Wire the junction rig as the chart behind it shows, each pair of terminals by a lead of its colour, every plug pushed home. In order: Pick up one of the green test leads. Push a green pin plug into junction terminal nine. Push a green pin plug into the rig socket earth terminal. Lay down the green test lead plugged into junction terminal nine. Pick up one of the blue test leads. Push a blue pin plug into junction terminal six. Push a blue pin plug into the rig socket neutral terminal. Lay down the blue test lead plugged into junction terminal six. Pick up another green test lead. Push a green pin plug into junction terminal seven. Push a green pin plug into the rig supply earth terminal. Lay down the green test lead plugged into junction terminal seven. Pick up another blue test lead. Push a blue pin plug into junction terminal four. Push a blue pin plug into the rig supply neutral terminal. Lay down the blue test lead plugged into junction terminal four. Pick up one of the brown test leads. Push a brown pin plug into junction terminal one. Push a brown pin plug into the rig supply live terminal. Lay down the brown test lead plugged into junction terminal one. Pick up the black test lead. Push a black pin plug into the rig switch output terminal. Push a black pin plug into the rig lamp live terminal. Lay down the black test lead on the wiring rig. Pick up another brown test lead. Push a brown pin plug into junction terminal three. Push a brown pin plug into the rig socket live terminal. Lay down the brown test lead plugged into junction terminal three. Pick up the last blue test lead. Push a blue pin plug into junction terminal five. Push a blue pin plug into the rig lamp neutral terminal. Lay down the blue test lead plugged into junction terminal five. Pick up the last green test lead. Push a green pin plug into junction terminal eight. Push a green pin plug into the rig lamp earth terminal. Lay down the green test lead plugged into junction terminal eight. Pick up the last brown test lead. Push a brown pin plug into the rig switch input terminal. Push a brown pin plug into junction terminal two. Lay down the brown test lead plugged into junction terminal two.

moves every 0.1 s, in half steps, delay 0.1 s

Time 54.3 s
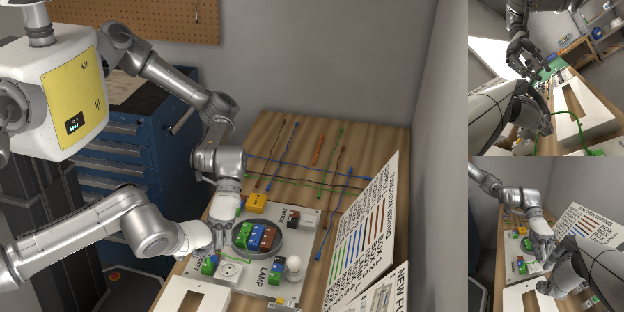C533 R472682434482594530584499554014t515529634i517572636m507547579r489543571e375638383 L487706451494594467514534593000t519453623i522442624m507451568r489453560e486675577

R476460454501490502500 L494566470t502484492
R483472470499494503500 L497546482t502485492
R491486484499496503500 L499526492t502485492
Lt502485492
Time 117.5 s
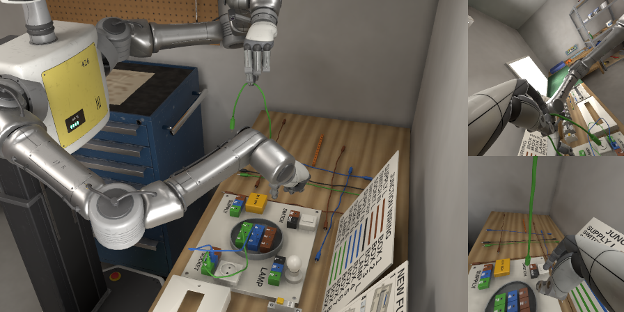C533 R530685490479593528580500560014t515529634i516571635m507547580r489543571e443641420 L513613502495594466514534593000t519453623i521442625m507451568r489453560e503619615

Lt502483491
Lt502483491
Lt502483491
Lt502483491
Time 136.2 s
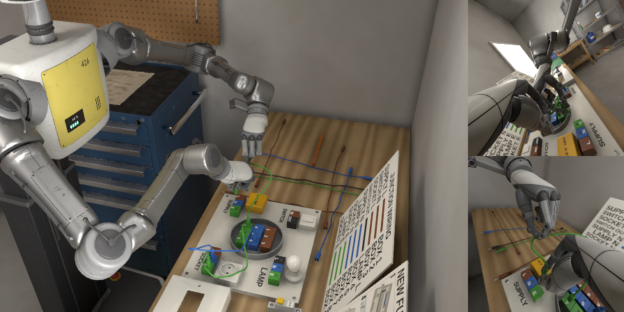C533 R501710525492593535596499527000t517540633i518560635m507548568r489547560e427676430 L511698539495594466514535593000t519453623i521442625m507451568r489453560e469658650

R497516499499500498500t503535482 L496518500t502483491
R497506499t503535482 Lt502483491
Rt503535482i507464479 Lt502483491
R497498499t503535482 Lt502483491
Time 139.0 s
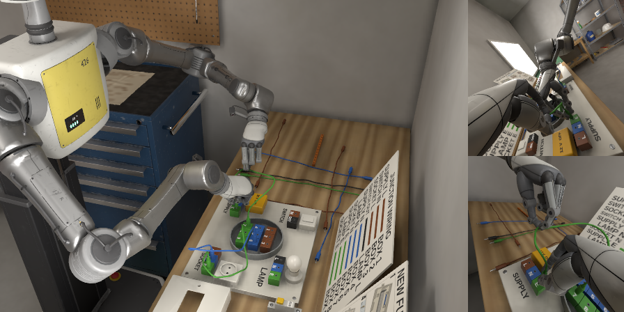C533 R501721525493594534596498527000t517540633i518560635m507548568r489547560e423680432 L511702539495594466514534593000t519453623i521442625m507451568r489453560e468659650

R494516496t504538480 Lt502483492
R494518496t504538480 Lt502483491
R494520496500500500500t504538480 L499498498t502483491
R494522496t504537480 Lt502483491
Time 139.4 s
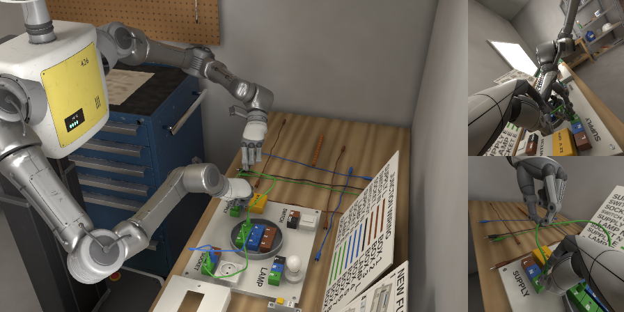C533 R500723525493593535596497527000t517540633i518560635m507548568r489547560e422681432 L511702539495594466514534593000t519453623i521442625m507451568r489453560e469659650

R495518493t503537480 Lt502483491
R495518493t505538479i508461476 Lt502483491
R496518495t505537480 Lt502483491
Rt505537480 Lt502483492
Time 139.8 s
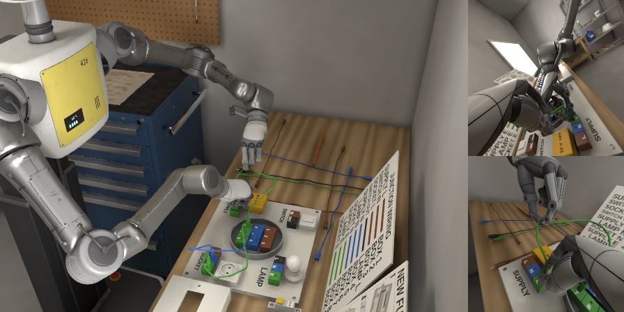C533 R500723525493593535596496528000t517541633i518561635m507548568r489547560e422681432 L511702539495594466514534593000t519453623i521442625m507451568r489453560e469659650

Rt505536481i508462477 Lt502483492
R496510495t503529487i506468484m500501499 Lt502483491
R497504497t502521491i504476489r500500499 Lt502483491
R499498498t501514495i503483493 Lt502483491
R499496498t501510497i502487496 Lt502483491
R499494498t500508498i501490497 Lt502483491
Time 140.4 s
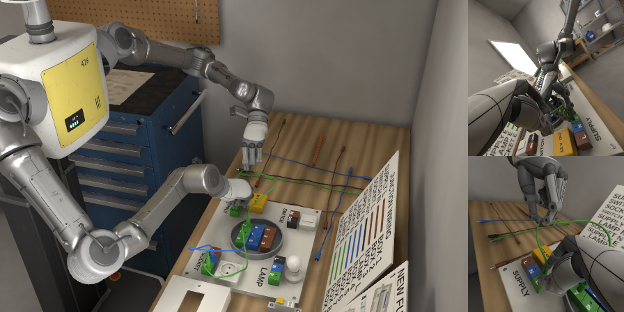C533 R501723525493594535596497527000t517539634i518561635m507549567r489547559e422681432 L511702539495594466514534593000t519453623i521442625m507451568r489453560e469659650

R497492499t500507498i500492497r500500501 Lt502483491
R497492499t501506499i501494498m500499501 Lt502483492
Rt501505498i501494498r500499502 Lt502483492
Rt501505499i501495499m500499502r500499502 Lt502483491
Ri500496499m499499503r500499502 Lt502483491
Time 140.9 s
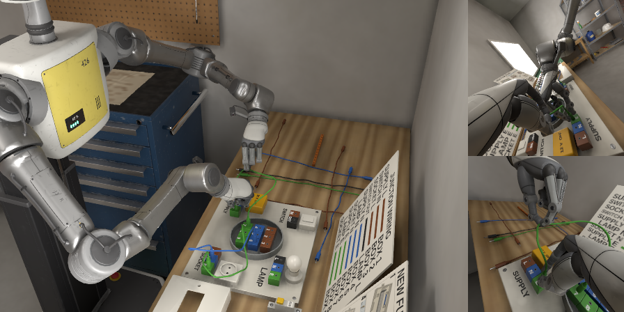C533 R501722525493594534596498527001t516538634i518562636m507548568r489546561e423681432 L511702539495594466514534593000t519453623i521442625m507451568r489453560e469659650

Rt500504499r500499502 Lt502483491
Rm500500503r500499502 Lt502483491
Rt500502499i500497499m500500501r500500501 Lt502483491
Rt500501500i500499500m500500499r500501499 Lt502483491
R498492496t500499500i500501500 L490498496502500499500t502483492
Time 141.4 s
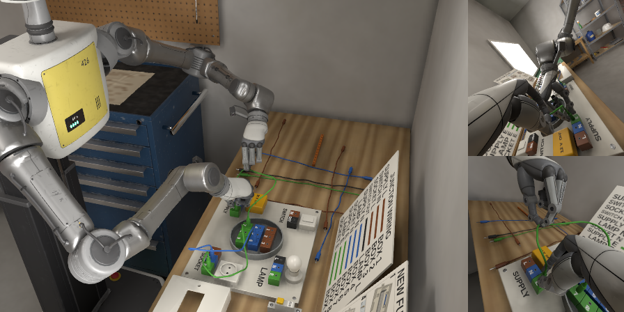C533 R501722525493594535596497527001t516537634i517562636m507548571r489545563e423681432 L511702539495594466514534593000t519453623i521442625m507451568r489453560e469659650

R500482489 L474496489504500498500t502483492
R501466482t500499500i500501500 L453494481508500499500t502483491
R502444475t500499500i500502500e518464471 L431492471510500498500t502483491
R503426472t499496500i499506500m500500502r500499503e525452466 L415494464512500497500t502483491
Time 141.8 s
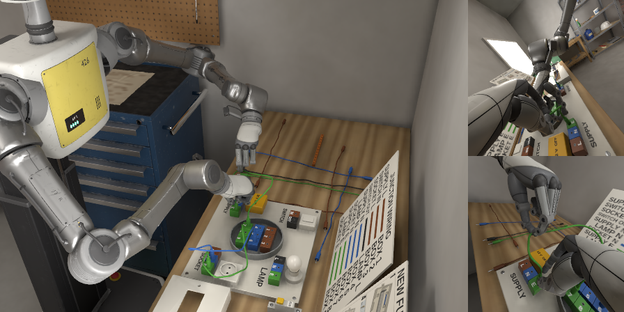C533 R501715522493594535596497527003t516536634i517563636m507548570r489546562e424677428 L502701536496596471514529595000t519453623i521442625m507451568r489453560e468659650

R502414475t499493500i499508500m500499505r500499505 L410502462513500499500t502483492
R497410482501498502500m500500505r500498507 L415516464513500499500t502483492
R491408489500498504500t500497500m500501504 L428540470510500498500t502483491
R489410494m500501504r500499504 L442562477508500499500t502483491
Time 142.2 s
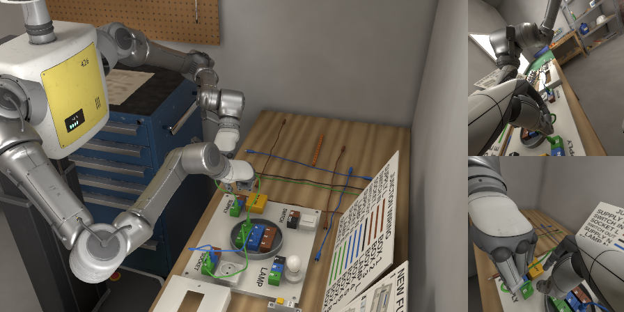C533 R501697518492593535596498528013t515530634i516571636m507547576r489544569e429666422 L486705529497598479514521597000t519453623i521442625m507451568r489453560e466666647

R484420498i500501499m500500502 L458574483506500499500t502483491
R483434501m500500502 L469572489t502483492
R487454499501498502500m500500502 L479554492502500499500t502483492
R491474499 L487532495t502483491
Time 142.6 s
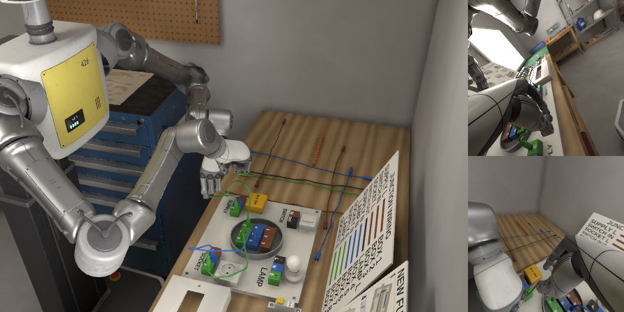C533 R499683518491593535596499528014t515529634i516572635m507548579r489543571e432659420 L479719527497598482514518597000t519453623i521442625m507451568r489453560e461675643

R496490500m500499501 Lt502483491
Lt502483491
Lt502483492
L496498500t502483492
R495498493 Lt501485493i501514492
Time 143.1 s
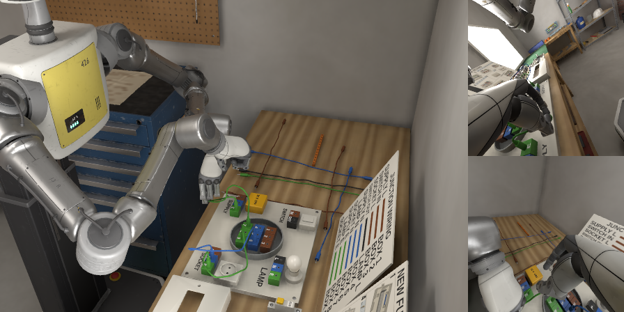C533 R498682518490593535596500529014t515529634i516572635m507547580r489543571e433659420 L479721527497598483514518597000t519453623i521442625m507451568r489453560e460676643

R491498478 Lt498500503i498500502m500501504r500502504
R486498467 L497496499t495526510i496477510m500501509r500503507
R484498463e479488470 L497494499t493540510i496467510m500499508r500501506
R488498472 L500492500t493538505i496467506m500500507r500501506
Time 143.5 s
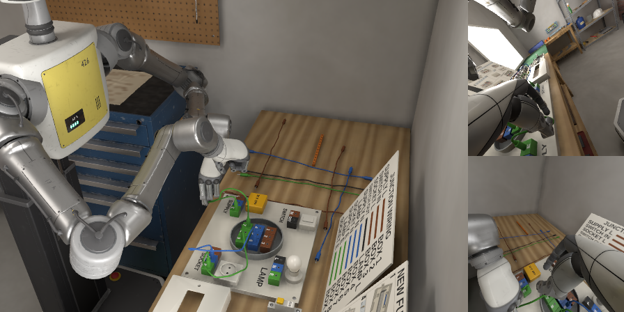C533 R496682513490593535596499529013t515529634i516572635m507547580r489543571e429658415 L479721527497598483514518597022t514475633i518421634m507452575r489456566e460676643

R494498485 L502490499i498484501m500501505r500501505
L503488501t499505499
L503484501
L503480501t500498500i500501500
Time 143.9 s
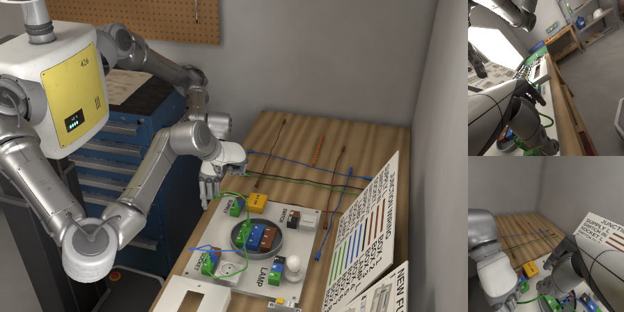C533 R496682511490593535596500529013t515529634i516572635m507547580r489543571e428657414 L480719527497598482514518597048t511493633i516405635m507453580r489457571e461675643

L504474500
L507470501
L509466501
L509466501
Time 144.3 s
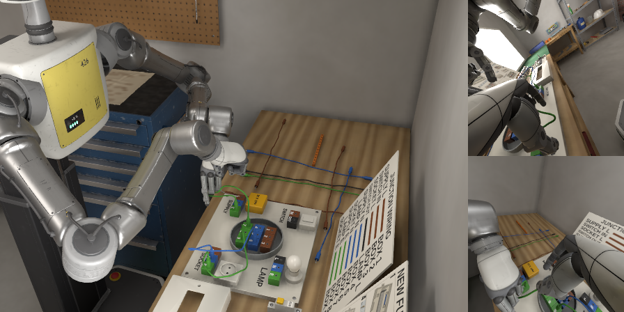C533 R496682511490593535596500529013t515529634i516572635m507547580r489543571e428657414 L481713527497598483514518597047t512493634i516406635m507453580r489457571e464672644

L510464502
L510462502e517484499
L509462501
L507464501
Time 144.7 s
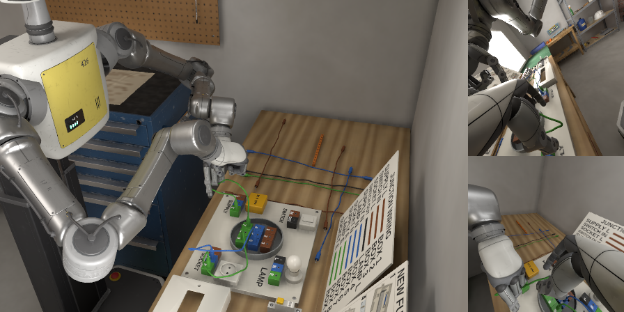C533 R496682511490593535596500529013t515529634i516572635m507547580r489543571e428657414 L484706528497598483514518597047t512493634i516406635m507453580r489457571e467668644

L504464500
L500470500
L497478499
L497486499
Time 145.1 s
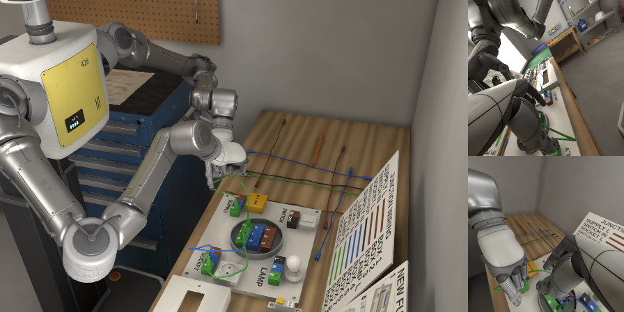C533 R496682511490593535596500529013t515529634i516572635m507547580r489543571e428657414 L485700528497598483514518597047t512493634i516406635m507453580r489457571e469665644

hold
hold
L497498499
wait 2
L506480508502502499500t501497496i500503496
L518462521503506501500t502493493i500507493
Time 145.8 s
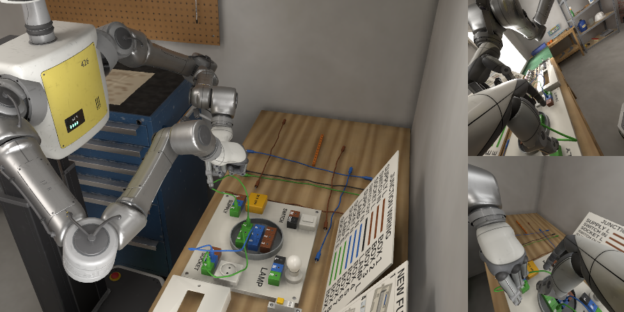C533 R496682511490593535596500529013t515529634i516572635m507547580r489543571e428657414 L485699528497598483514518597047t512492634i516406635m507453580r489457571e470663645

L536448539505510502500t502491490i500509490
L552446556507514501500t502491492i500509492
L564454568507516501500t502491495i501509495
L569468575506518504500t502492498i501509498e510442519
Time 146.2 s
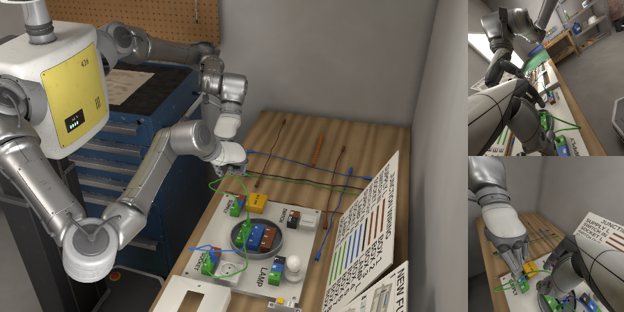C533 R496682511490593535596500529013t515529634i516572635m507547580r489543571e428657414 L493689537496599487522514597029t514481623i516418624m507453580r489457571e475647651

L570484579505516502500i501510500
L573494580506512499500t501496500i501510500
L573502580506510498500t500497500i500504500
L573504580506508498500t501495500i501504500
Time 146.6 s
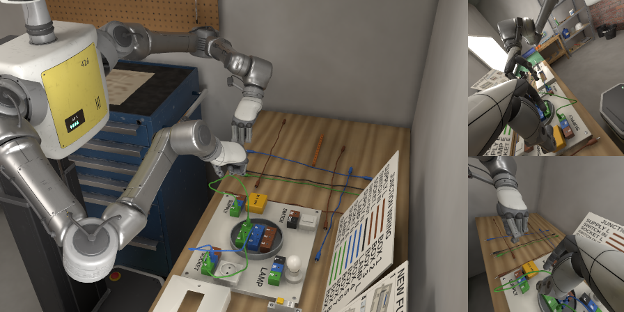C533 R496682511490593535596500529013t515529634i516572635m507547580r489543571e428657414 L509686554494599490532511594016t516474622i518430624m507453580r489457571e475640654

L571506581503506497500
L571506581502504495500t501496500
L571510581504504494500t501496500i500501500
L570514579t500500501
